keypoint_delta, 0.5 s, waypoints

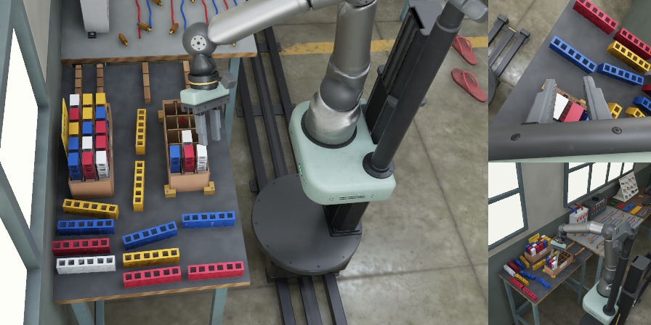R 19 1064 816, 15 82 -55, -70 -31 -64, 31. Base. Camera 2093, 8 81 57, 100 -9 0

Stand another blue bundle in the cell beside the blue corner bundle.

R561531418430532580470535553 B500500500
